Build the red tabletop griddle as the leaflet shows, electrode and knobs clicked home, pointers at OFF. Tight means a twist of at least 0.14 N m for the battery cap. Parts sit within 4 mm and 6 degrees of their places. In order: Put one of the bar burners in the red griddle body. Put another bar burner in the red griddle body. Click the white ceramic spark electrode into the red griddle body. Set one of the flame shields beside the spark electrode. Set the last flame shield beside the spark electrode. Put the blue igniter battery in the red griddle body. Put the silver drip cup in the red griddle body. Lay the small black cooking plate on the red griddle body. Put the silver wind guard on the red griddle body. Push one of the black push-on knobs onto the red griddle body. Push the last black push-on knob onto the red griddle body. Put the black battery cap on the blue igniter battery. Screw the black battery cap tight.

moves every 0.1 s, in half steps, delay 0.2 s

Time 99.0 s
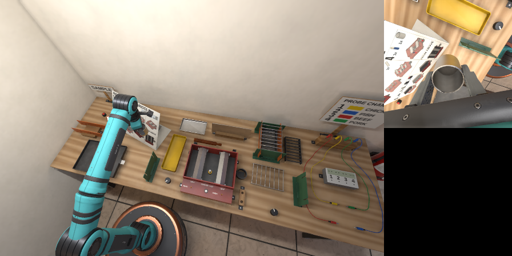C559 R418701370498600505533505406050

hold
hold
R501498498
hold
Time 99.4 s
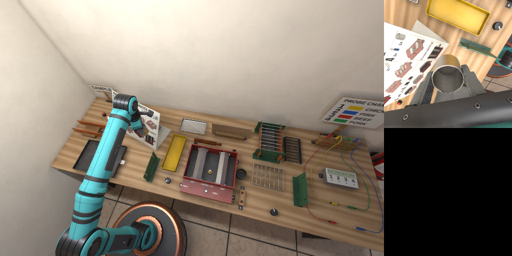C559 R418701370498600504532505405050

R501500498
hold
hold
R498498499
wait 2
R520498490500502500500
R544498481500506500500
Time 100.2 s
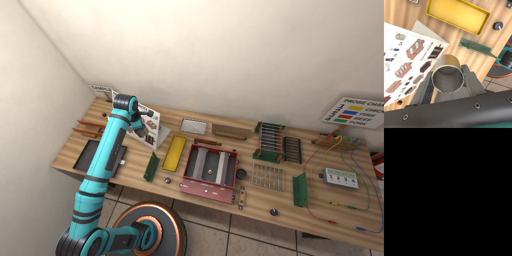C559 R418701371498600504532505405050

R579498468500510500500
R606498461498514499500
R627498455498518499500
R638498454498520499500
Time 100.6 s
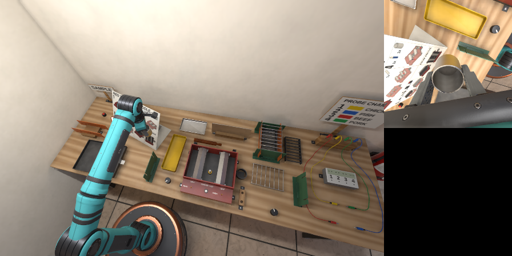C559 R425701368498600505529505404050

R644498452499522497500
R648496452497520496500
R649496450497520496500
R649498450496520498500
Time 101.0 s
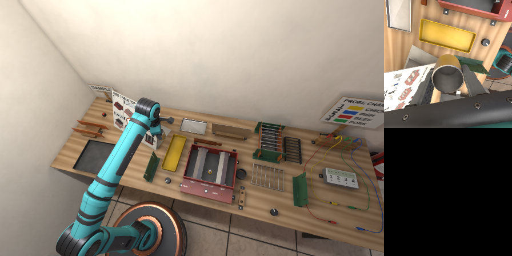C559 R443701362498600504520505402050

R649498450496522498500
R649498450496522498500
R647498450498522499500
R648498452499520497500
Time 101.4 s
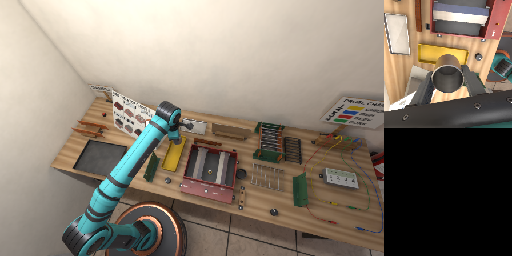C559 R466701355499600503510503401050

R646498451499520497500
R648498452496520498500
R646498451496522498500
R648498452496522498500
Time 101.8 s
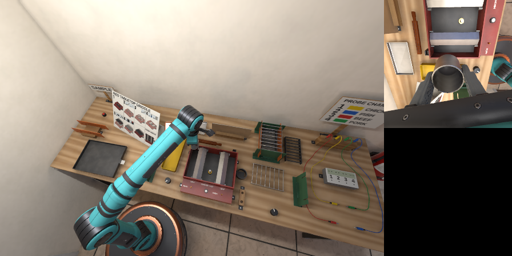C559 R492701348499600503497503400050

R646498451496522498500
R646498451498520499500
R646502451498518499500
R645508453498514499500
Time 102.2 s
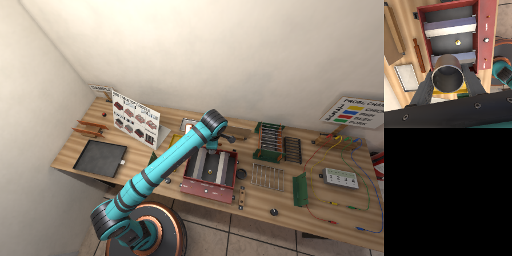C559 R515701340499600501486501401050

R641526453498510499500
R633546456498508499500
R620572461
R602596466499502497500
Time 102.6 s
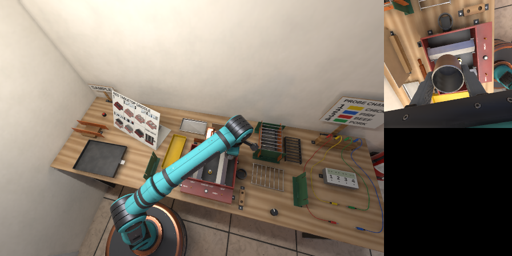C559 R538703334499600501479500402050

R582616472
R561630478
R545640484
R529644489
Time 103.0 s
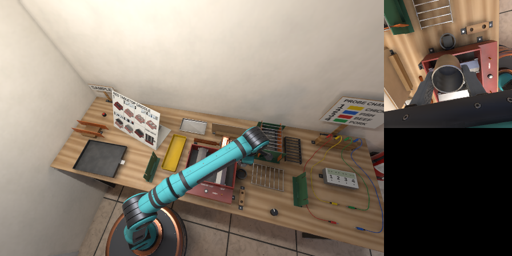C559 R553716329499600500477500403050

R517636492
R507620494
R502592496
R498566499
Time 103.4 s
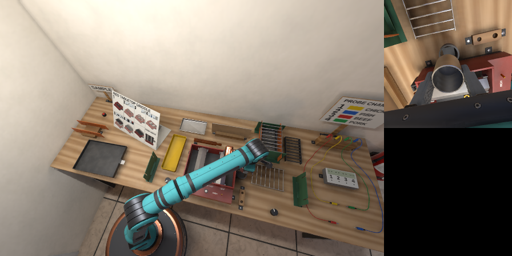C559 R559740327500600500477500403050

R498536499
hold
R498502499
hold
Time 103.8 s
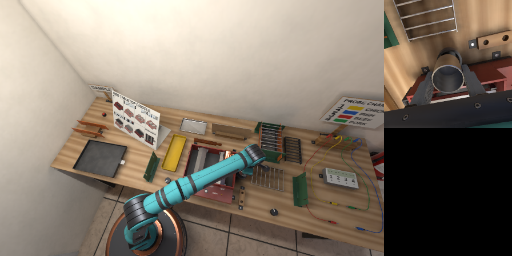C559 R560751327500600500477500403050

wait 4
R494496499
hold
hold
hold
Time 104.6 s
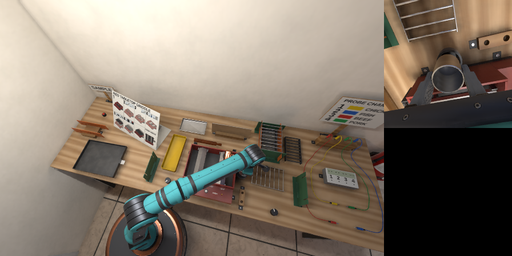C559 R560752327500600500477500403050

hold
R495510497
R494524495498500499500
R494540495
R495546496
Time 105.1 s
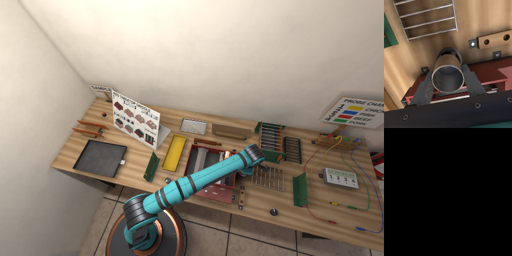C559 R559752327500600500477500403050

R496542498
R498536499
R498526499
R498522499
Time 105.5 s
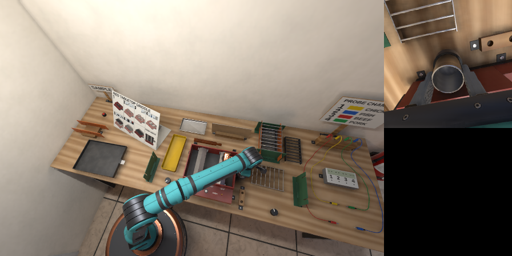C559 R559759326500600499477499403050

R496514498
hold
R498500499
hold
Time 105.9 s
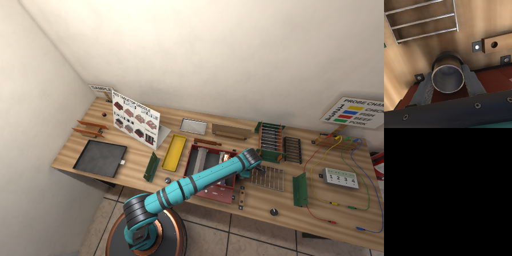C559 R559763326500600499477499403050

hold
R498496499501500498517
hold
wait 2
R497486496
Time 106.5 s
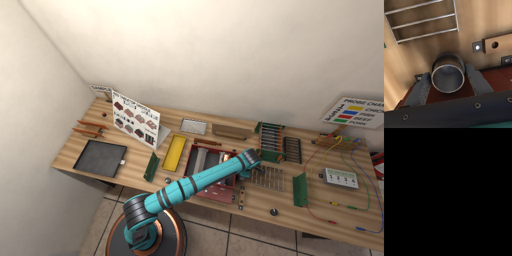C559 R559763327501600500477500403067

R497464496
R492434498
R484402501
R461390508
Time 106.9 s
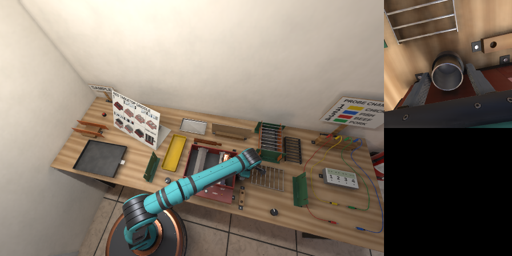C559 R559761326501600500477500403067

R429390515
R396410524
R371432530
R359458532
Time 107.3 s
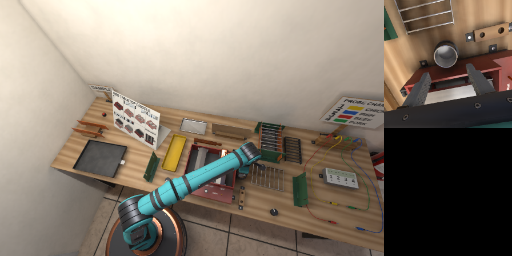C559 R555748327501600500477500403067

R352478533
R350490534
R347496535
R347500535
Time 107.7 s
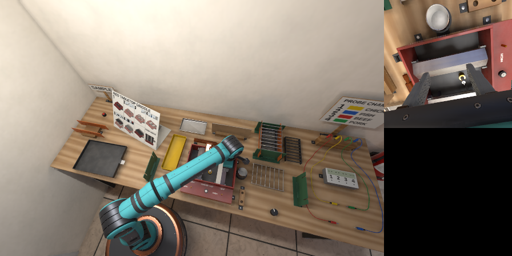C559 R532739333501600499477500403067

R347502535501498503500
R348502533
R347502535
R349502535
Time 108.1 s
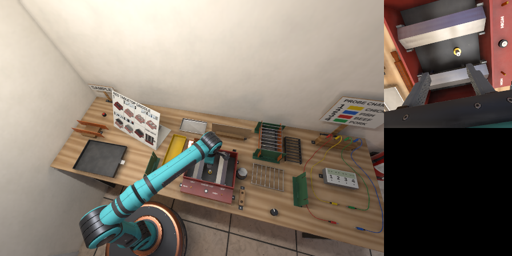C559 R508739338501600499477500403067

R349502535
R349504535
R347504535
R347502535
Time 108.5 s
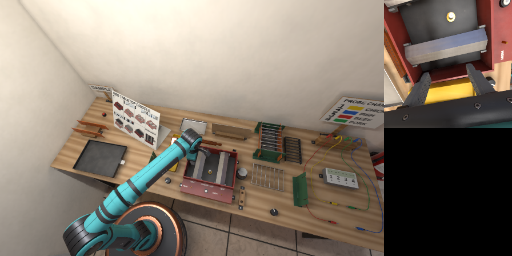C559 R485740344501600499478500402067

R347502535
R347504535501498503500
R349502535
R349504535
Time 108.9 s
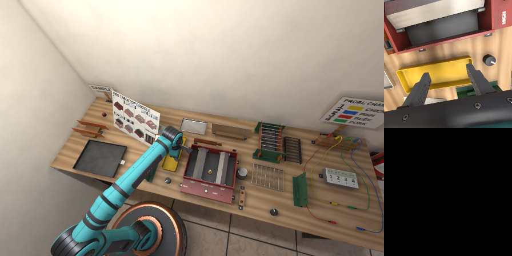C559 R462741349501600499478500402067

R349502535
R347504535
R349504535
R349502535
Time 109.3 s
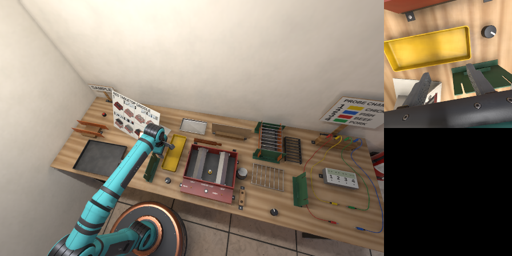C559 R442742354501600499479499402067

R349502535
R349502535
R349504535501498503500
R349504535
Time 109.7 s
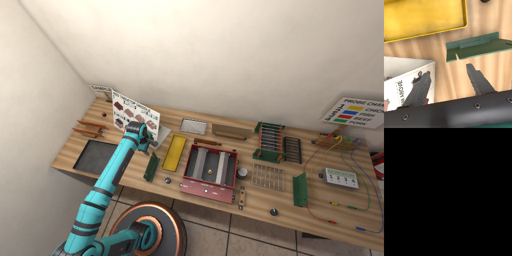C559 R419742359501600499479500402067

R347504535
R347504535
R347504535
R349508535
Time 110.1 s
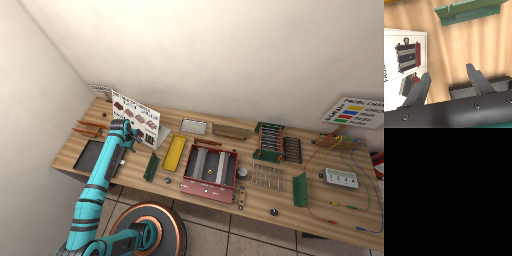C559 R393743365501600499479500402067

R349512535
R358520535
R371530530
R398536525
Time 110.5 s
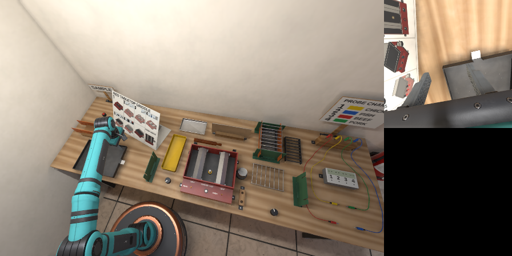C559 R370745371501600500479500402067

R431536516
R461530508
hold
hold
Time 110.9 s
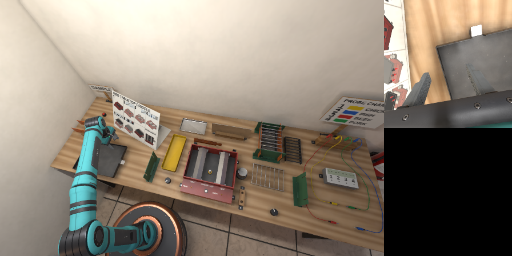C559 R355750374501600499480500402067

R499500497502498501500
R501498498
R501498498
hold
